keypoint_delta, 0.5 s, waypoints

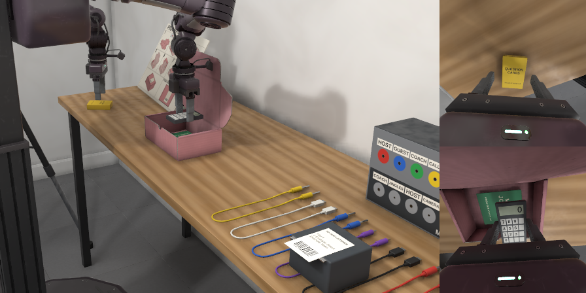R -101 533 1608, 0 100 0, 52 0 -85, 57. L -447 591 2025, 0 100 0, 1 0 -100, 80. Base. Camera 1446, 0 37 93, 100 -1 0

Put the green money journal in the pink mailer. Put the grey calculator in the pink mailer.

R513574503504501493496501506 L498538497500500504499500494 B500500500
